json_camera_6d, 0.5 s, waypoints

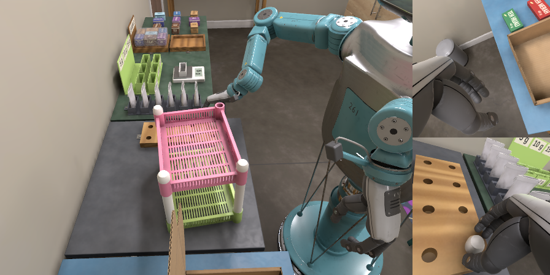R 24 -65 1100, -16 86 48, -79 -40 46, 39, tips 16 20 125, 22 74 125, 4 74 126. L 252 170 526, -24 50 83, -32 -85 42, 28, tips 15 -26 124, 22 -68 125, 4 -69 125. Base. Camera 742, -1 -74 -68
{"right": {"position": [0.024, -0.065, 1.100], "rotation": [-0.585, 0.304, -0.752, -0.794, -0.403, 0.455], "gripper": 0.039, "thumb": [0.016, 0.020, 0.125], "index": [0.022, 0.074, 0.125], "middle": [0.004, 0.074, 0.126]}, "left": {"position": [0.252, 0.170, 0.526], "rotation": [-0.917, 0.169, -0.362, -0.321, -0.850, 0.416], "gripper": 0.028, "thumb": [0.015, -0.026, 0.124], "index": [0.022, -0.068, 0.125], "middle": [0.004, -0.069, 0.125]}, "base": [0.000, 0.000, 0.000]}

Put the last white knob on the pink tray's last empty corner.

{"right": {"position": [0.024, -0.064, 1.102], "rotation": [-0.585, 0.305, -0.751, -0.794, -0.402, 0.455], "gripper": 0.028, "thumb": [0.016, 0.025, 0.125], "index": [0.021, 0.069, 0.125], "middle": [0.004, 0.068, 0.126]}, "left": {"position": [0.252, 0.170, 0.526], "rotation": [-0.917, 0.169, -0.362, -0.321, -0.850, 0.417], "gripper": 0.028, "thumb": [0.016, -0.026, 0.124], "index": [0.022, -0.069, 0.125], "middle": [0.004, -0.069, 0.125]}, "base": [0.000, 0.000, 0.000]}
